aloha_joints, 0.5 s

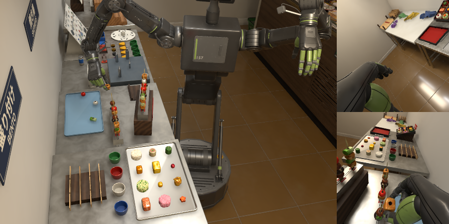R joints -18 135 -78 106 57 64 61, 194 -515 199, -1 42 -91, 100 2 0, 16, tips 15 23 125, 16 64 126, 7 43 69, -10 41 61, -22 40 56. L joints 132 51 -86 85 92 -98 34, 483 289 553, 0 0 -100, -100 0 0, 96, tips 15 12 123, 21 -106 124, 4 -106 125, -13 -107 122, -28 -104 102. Torso joints 465. Base. Camera 1566 -160 1161, -78 -2 -63, -5 100 3
[2.297, 0.889, -1.507, 1.486, 1.613, -1.702, 0.602, 1.00, 0.015, 0.012, 0.123, 0.021, -0.106, 0.124, 0.004, -0.106, 0.125, -0.013, -0.107, 0.122, -0.028, -0.104, 0.102, -0.318, 2.354, -1.364, 1.856, 0.988, 1.125, 1.063, 0.16, 0.015, 0.023, 0.125, 0.016, 0.064, 0.126, 0.007, 0.043, 0.069, -0.010, 0.041, 0.061, -0.022, 0.040, 0.056, 0.465, 0.000, 0.000, 0.000]

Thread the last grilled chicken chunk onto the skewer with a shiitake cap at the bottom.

[2.297, 0.889, -1.507, 1.486, 1.613, -1.702, 0.602, 1.00, 0.015, 0.012, 0.123, 0.021, -0.106, 0.124, 0.004, -0.106, 0.125, -0.013, -0.107, 0.122, -0.028, -0.104, 0.102, -0.348, 2.356, -1.311, 1.893, 0.989, 1.098, 1.022, 0.01, 0.016, 0.031, 0.123, 0.016, 0.058, 0.124, 0.006, 0.043, 0.069, -0.010, 0.041, 0.060, -0.021, 0.040, 0.056, 0.465, 0.000, 0.000, 0.000]
